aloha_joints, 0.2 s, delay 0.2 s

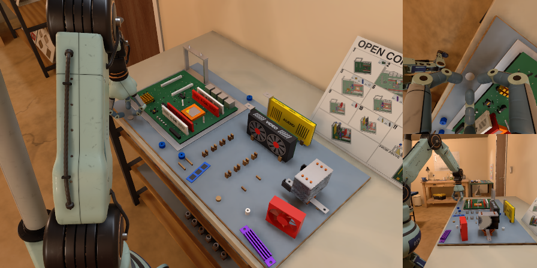R joints -58 29 98 -12 48 65, 256 434 32, 0 0 -100, 100 0 0, 30, tips 0 -23 133, 20 11 132, -20 11 133. Torso joints 208. Base. Camera -29 -344 726, 42 56 -71, 78 -63 -4
[-1.009, 0.503, 1.714, -0.205, 0.836, 1.139, 0.21, 0.000, -0.023, 0.133, 0.020, 0.011, 0.132, -0.020, 0.011, 0.133, 0.208, 0.000, 0.000, 0.000]

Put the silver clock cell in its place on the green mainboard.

[-1.003, 0.514, 1.721, -0.208, 0.817, 1.138, 0.21, 0.000, -0.023, 0.132, 0.020, 0.011, 0.132, -0.019, 0.012, 0.133, 0.208, 0.000, 0.000, 0.000]
